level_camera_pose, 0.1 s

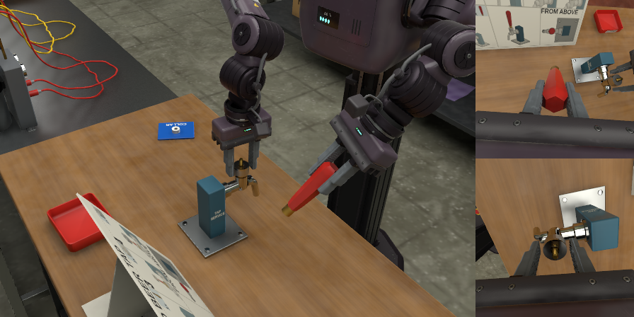R 10 661 836, 0 100 0, -88 0 -47, 43. L 142 546 657, -61 79 -6, -34 -19 92, 30. Base. Camera 812, 0 61 79, 100 0 0
R503665459500600500412500453043 L536637414439579494466481592030 B500500500

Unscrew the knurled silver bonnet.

R502665459500600500400500498043 L536636414439579494466481592000
